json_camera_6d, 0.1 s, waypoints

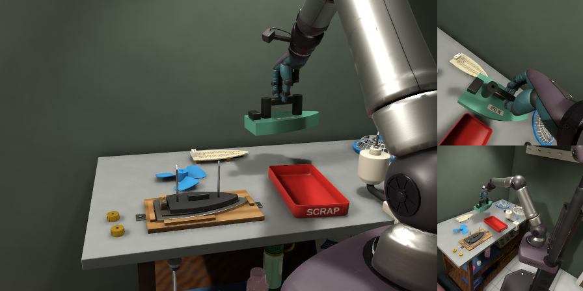R 178 -136 1053, -1 95 32, -26 -31 91, 16, tips 15 32 124, 24 63 126, 7 63 125, -10 42 56, -22 41 51. Base. Camera 426, 1 -95 -32
{"arm": {"position": [0.178, -0.136, 1.053], "rotation": [-0.966, 0.075, -0.248, -0.259, -0.311, 0.915], "gripper": 0.016, "thumb": [0.015, 0.032, 0.124], "index": [0.024, 0.063, 0.126], "middle": [0.007, 0.063, 0.125], "ring": [-0.010, 0.042, 0.056], "little": [-0.022, 0.041, 0.051]}, "base": [0.000, 0.000, 0.000]}

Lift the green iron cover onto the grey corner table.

{"arm": {"position": [0.214, -0.099, 1.111], "rotation": [-0.966, 0.075, -0.247, -0.258, -0.317, 0.913], "gripper": 0.002, "thumb": [0.018, 0.056, 0.115], "index": [0.022, 0.050, 0.122], "middle": [0.005, 0.053, 0.120], "ring": [-0.010, 0.042, 0.056], "little": [-0.021, 0.041, 0.051]}, "base": [0.000, 0.000, 0.000]}
